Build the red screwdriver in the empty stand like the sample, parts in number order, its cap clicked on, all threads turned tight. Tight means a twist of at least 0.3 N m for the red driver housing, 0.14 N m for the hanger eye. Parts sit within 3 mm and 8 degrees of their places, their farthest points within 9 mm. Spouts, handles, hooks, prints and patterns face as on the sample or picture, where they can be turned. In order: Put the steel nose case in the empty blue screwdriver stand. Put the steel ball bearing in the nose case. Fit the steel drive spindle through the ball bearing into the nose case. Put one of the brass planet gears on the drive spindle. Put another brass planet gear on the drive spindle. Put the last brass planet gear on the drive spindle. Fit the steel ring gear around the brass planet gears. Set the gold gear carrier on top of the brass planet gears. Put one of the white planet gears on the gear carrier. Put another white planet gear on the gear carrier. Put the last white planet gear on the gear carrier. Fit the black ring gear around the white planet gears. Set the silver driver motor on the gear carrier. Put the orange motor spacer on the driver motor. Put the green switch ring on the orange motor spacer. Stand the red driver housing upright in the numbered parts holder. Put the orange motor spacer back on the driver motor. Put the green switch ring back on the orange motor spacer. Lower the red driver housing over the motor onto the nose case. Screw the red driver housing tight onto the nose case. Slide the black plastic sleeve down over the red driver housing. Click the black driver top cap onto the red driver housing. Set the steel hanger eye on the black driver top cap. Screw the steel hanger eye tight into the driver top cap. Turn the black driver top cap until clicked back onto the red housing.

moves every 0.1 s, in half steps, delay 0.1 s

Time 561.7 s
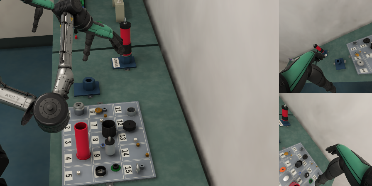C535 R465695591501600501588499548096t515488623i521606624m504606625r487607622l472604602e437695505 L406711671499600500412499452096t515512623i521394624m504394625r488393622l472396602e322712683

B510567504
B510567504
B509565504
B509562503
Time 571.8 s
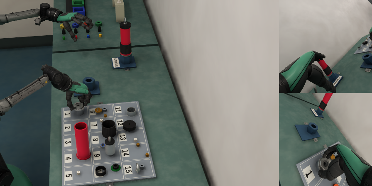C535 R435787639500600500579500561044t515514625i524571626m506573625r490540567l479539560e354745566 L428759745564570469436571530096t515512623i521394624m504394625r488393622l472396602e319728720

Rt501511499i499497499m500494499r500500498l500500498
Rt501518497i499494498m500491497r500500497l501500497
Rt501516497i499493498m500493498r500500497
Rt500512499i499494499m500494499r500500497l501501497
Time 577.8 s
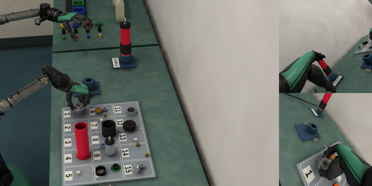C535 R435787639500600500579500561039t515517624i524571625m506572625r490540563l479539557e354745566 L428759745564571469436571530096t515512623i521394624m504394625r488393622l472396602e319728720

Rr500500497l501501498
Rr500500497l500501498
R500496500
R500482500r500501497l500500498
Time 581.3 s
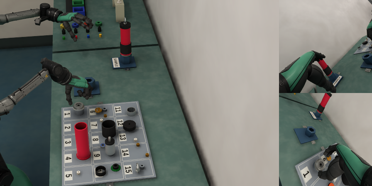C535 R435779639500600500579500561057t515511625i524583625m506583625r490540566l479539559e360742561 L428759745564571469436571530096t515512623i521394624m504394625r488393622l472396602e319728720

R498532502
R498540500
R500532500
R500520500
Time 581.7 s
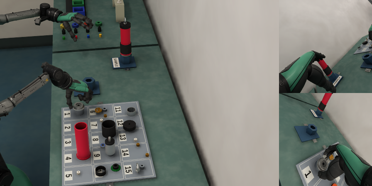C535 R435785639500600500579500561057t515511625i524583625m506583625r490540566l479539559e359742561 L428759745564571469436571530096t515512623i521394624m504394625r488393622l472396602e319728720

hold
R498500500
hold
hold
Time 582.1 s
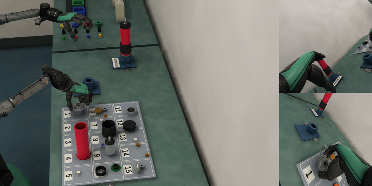C535 R435787639500600500579500561057t515511625i524583625m506583625r490540566l479539559e359743561 L428759745564571469436571530096t515512623i521394624m504394625r488393622l472396602e319728720

hold
Rt500505500i500495501m500495500
hold
Ri500495500m500495500
Rt500504500i500494500m500495500
Rt500504500i500494500m500495500
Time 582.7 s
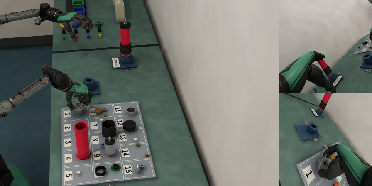C535 R435787639500600500579500561048t515515625i524578626m506578626r490540566l479539559e359743561 L428759745564570469436571530096t515512623i521394624m504394625r488393622l472396602e319728720

Rt500499500i500494500m500495500
Ri500493500m500499500
Rt500511498i499495499m500496499r500500499l500500499
Rt502523495i499493498m500492497r500500497l500500498
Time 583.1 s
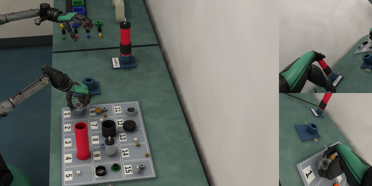C535 R435787639500600500579500561043t515514625i524571626m506574626r490540566l479539559e359743561 L428759745564571469436571530096t515512623i521394624m504394625r488393622l472396602e319728720

Rt502526494i499492497m500491497l501500497
Rt502523495i499490497m500490497r500500497
Rt502523495i498487497m499488496r500500497l501501497
Rt502524494m499487496r500500497
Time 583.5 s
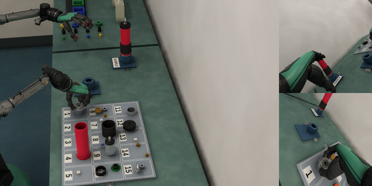C535 R435787639500600500579500561039t515519624i524571625m506573625r490540563l479539556e359743561 L428759745564571469436571530096t515512623i521394624m504394625r488393622l472396602e319728720

Rr500500497l500500498
Rt502525494r500501497l500500498
Rt502526494i499487497l500500498
Rr500501498l500501498
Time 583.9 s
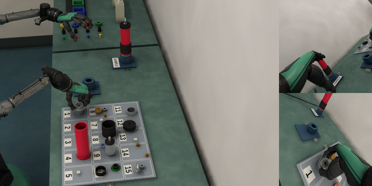C535 R435787639500600500579500561038t515518624i523571625m506573625r490540559l479540553e359743561 L428759745564570469436571530096t515512623i521394624m504394625r488393622l472396602e319728720

R500496500t502527493m500487496r500501498
Rl500501499
hold
Ri498487497r500501499l500501499
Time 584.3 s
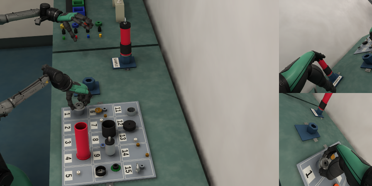C535 R435787639500600500579500561038t515519624i524571625m506573625r490541557l478541552e359743561 L428759745564571469436571530096t515512623i521394624m504394625r488393622l472396602e319728720

hold
R500496500
R500486500
R500474500
R500466498
R500464500
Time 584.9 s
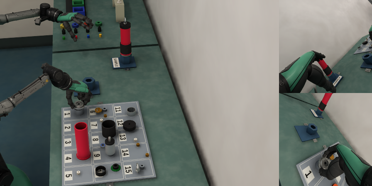C535 R435784639500600500579500561038t515519624i524571625m506573625r490542556l478542551e359742561 L428759745564571469436571530096t515512623i521394624m504394625r488393622l472396602e319728720

R500466500498500498500
R500470500
R500480500
hold
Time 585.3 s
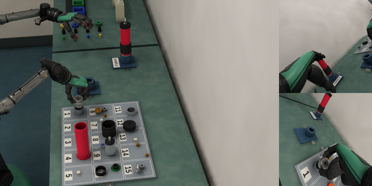C535 R435778639501600499579500561038t515519624i524571625m506573625r490542556l478542551e360742561 L428759745564571469436571530096t515512623i521394624m504394625r488393622l472396602e319728720

hold
hold
hold
R500482510
R503466526
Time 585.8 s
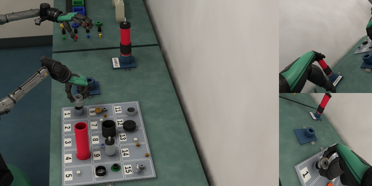C535 R435777639501600499579500561038t515519624i524571625m506573625r490542556l478542551e360742561 L428759745564571469436571530096t515512623i521394624m504394625r488393622l472396602e319728720

R508458558
R511462586
R514470604
R514478608
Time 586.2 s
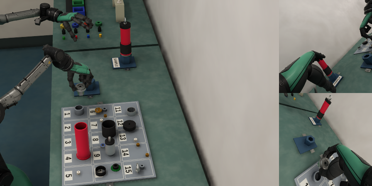C535 R437769652501600499579500561038t515519624i524571625m506573625r490542556l478542551e366743570 L428759745564571469436571530096t515512623i521394624m504394625r488393622l472396602e319728720

R514486610e555486576
R514492608502500500500e564474564
R514506602e570466553
R511518592e566462546
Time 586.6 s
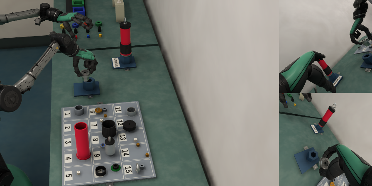C535 R440767675500600499579500561038t515519624i524571625m506573625r490542556l478542551e377741586 L428759745564571469436571530096t515512623i521394624m504394625r488393622l472396602e319728720

R508530560e547470524
R505534528e520486509
R500524506
R500508500t501527493r499501500
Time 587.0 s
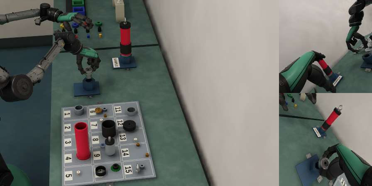C535 R441773686500600499579500561038t515519624i524571625m506573625r490542556l478542551e387735593 L428759745564571469436571530096t515512623i521394624m504394625r488393622l472396602e319728720

hold
hold
hold
hold
hold
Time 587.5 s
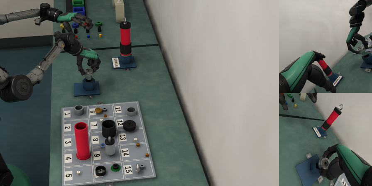C535 R441774686500600500579500561038t514519624i524571625m506573625r490543556l478542551e387735593 L428759745564571469436571530096t515512623i521394624m504394625r488393622l472396602e319728720

R498504500
R496512500
R496514500
R498512500
R500520500
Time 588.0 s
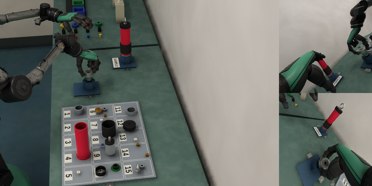C535 R441776686500600500579500561038t514519624i524571625m506573625r490543556l478542551e386735593 L428759745564571469436571530096t515512623i521394624m504394625r488393622l472396602e319728720

R500530500
R500530500
R500522498
R500510498
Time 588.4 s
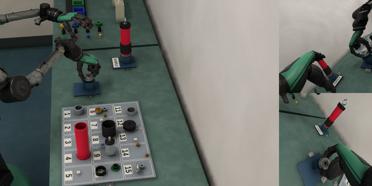C535 R441781686500600500579500561038t514519624i524571625m506573625r490543556l478542551e385736593 L428759745564571469436571530096t515512623i521394624m504394625r488393622l472396602e319728720

hold
R500498500
hold
Rt502520496i499490498m500489497
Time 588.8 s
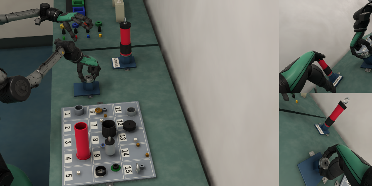C535 R441783686500600500579500561038t514519624i524571625m506573625r490543556l478542551e385736593 L428759745564570469436571530096t515512623i521394624m504394625r488393622l472396602e319728720

Rt501507499i500497499m500496499
Rt500499500i500501500m500501500
Rt500499500i500501500m500501500
Rt500499500i500502500m500502500
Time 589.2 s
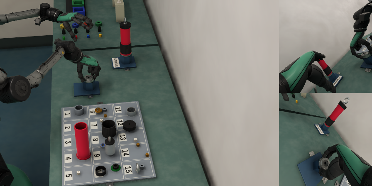C535 R441783686500600500579500561041t515517624i524572625m506574625r490543556l478542551e385736593 L428759745564571469436571530096t515512623i521394624m504394625r488393622l472396602e319728720

Rt500499500i500502500m500502500
Rt500496500i500507500m500505500r500499501l500499501
Rt500494500i500509500m500506500r500498504
Rt500496500r500499503l500499504
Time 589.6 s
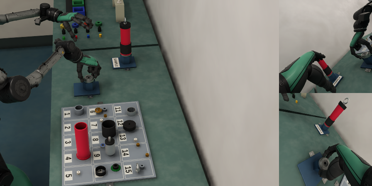C535 R441782686500600500579500561049t515514625i524577626m506578626r490542557l478541551e385736593 L428759745564570469436571530096t515512623i521394624m504394625r488393622l472396602e319728720

Rt500499500r500499507
Rl501499506
Rl501499504
Rr500500502l501499503
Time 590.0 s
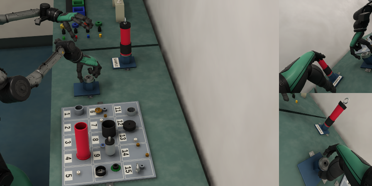C535 R441783686500600500579500561055t514511625i524582625m506582626r490540564l478539557e385736593 L428759745564570469436571530096t515512623i521394624m504394625r488393622l472396602e319728720

hold
Rr500500501l500500501
R500498500l500500501
R500484500
R500466500
R500460500
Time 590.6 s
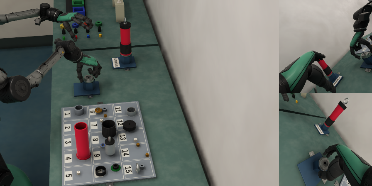C535 R441782686500600500579500561055t514512625i524582625m506582626r490540566l478539559e385736593 L428759745564571469436571530096t515512623i521394624m504394625r488393622l472396602e319728720

R500464500
R500478498
hold
hold
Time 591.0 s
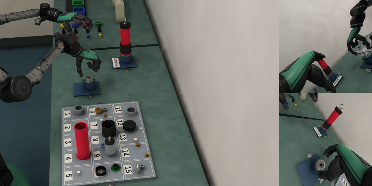C535 R441775686501600500579499561055t514512625i524582625m506582626r490540566l478539559e386735593 L428759745564570469436571530096t515512623i521394624m504394625r488393622l472396602e319728720

hold
hold
hold
R498500502
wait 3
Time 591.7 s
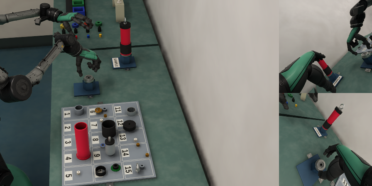C535 R441775686500600500579500561055t514512625i524582625m506582626r490540566l478539559e386735593 L428759745564571469436571530096t515512623i521394624m504394625r488393622l472396602e319728720

Ri499501500
Rt501495501i498507501m500489495
Rt500486501i495515501m499470479
Rt500480499i494519499m500465461
Rt500483497i493515497m501477458
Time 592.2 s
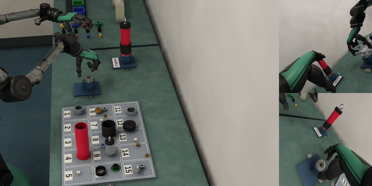C535 R441775686500600500579500561060t515501626i520595627m505558611r490540566l478539559e386735593 L428759745564571469436571530096t515512623i521394624m504394625r488393622l472396602e319728720

Rm501492476
Rm500498492
Ri500501500m500500496
hold
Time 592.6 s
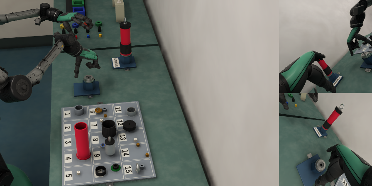C535 R441775686500600500579500561070t515488623i515605624m506543578r490540566l478539559e386735593 L428759745564571469436571530096t515512623i521394624m504394625r488393622l472396602e319728720

R500498498t500509502i500497501
R502484488498502500500t500514502i500491502
R505472474496508502500t501515499i500486502
R510468446494516502500t500512493i500487497
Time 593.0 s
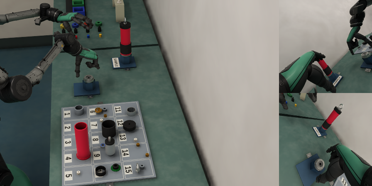C535 R441773684500600499580500560057t515499625i515598626m506543575r490540566l478539559e386735593 L428759745564570469436571530096t515512623i521394624m504394625r488393622l472396602e319728720

R515476417492522502500t500511487i500490493
R520488399488526502500t500510485i500491486
R522496395486528503500t500505491i500494489e500500444
R522502393486530501500t500503495i500497492e498498444
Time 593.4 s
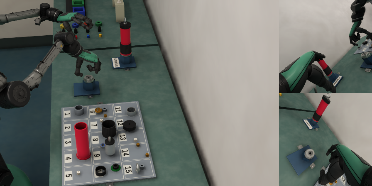C535 R444769667498600494588505547033t516514610i515582615m506543575r490540566l478539559e386736585 L428759745564570469436571530096t515512623i521394624m504394625r488393622l472396602e319728720

R520506395486530501500t500501500i500500501e494500446
R520508395486530501500t501506498i501494500m500500498r500500498l501501499e492500448
R520508395486528499500t500501500i500498499m500500499r501500500l501500500
R520506395486528499500t500504499i500494497m500500498r500500499l500500499
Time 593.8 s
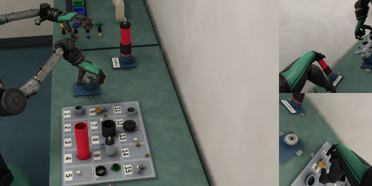C535 R448770645495599485596508526027t516518607i516577612m506543574r490540565l479539559e385736574 L428759745564570469436571530096t515512623i521394624m504394625r488393622l472396602e319728720

R520506395486528499500t500497500i500502496m500500501r500500501l500500501
R520506395486528497500
R520508395486528497500
R520508395486528497500i500501500
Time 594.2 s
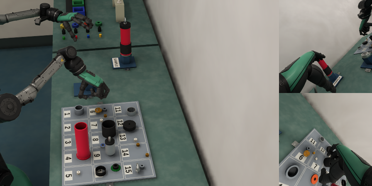C535 R452772623494597477600508506029t516516607i516578607m506543574r490540566l479539560e383735564 L428759745564570469436571530096t515512623i521394624m504394625r488393622l472396602e319728720

R522508395486528497500
R520512397484528495500
R518518399484526495500e495486464
R518526405486524495500e495486468
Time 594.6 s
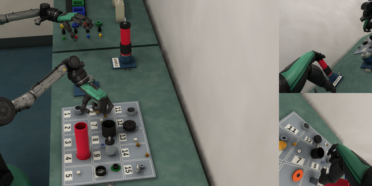C535 R456774602491595470599505485030t516516607i516579608m506543574r490540566l479539560e381733556 L428759745564570469436571530096t515512623i521394624m504394625r488393622l472396602e319728720

R517534417488522494500
R510538444492516496500
R505536472
R502522492
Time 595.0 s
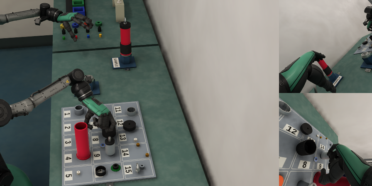C535 R459781587489593464596501472030t516516607i516579608m506543574r490540566l479539560e379731551 L428759745564571469436571530096t515512623i521394624m504394625r488393622l472396602e319728720

hold
hold
hold
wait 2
R502516500498500500500
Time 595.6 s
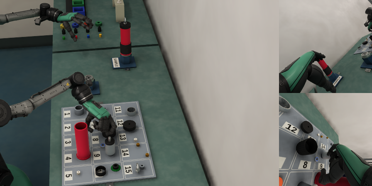C535 R459783586489593464596500472030t516516607i516579608m506543574r490540566l479539560e379732551 L428759745564571469436571530096t515512623i521394624m504394625r488393622l472396602e319728720

R504530498496500500500
R504538498
R504538498
R502538500
